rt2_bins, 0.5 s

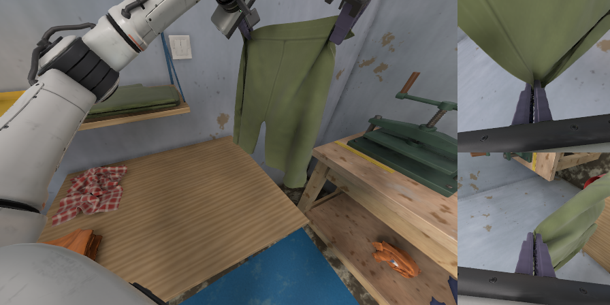R 585 6 1388, 82 7 -57, -54 46 -71, 3. L 743 254 1391, 92 8 -38, -36 55 -76, 4. Base. Head 26 37. Camera 148 38 1383, 72 35 -61, 44 -90 0

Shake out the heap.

0 128 128 128 128 128 128 248 128 128 128 128 128 128 245 128 128 128 128 128
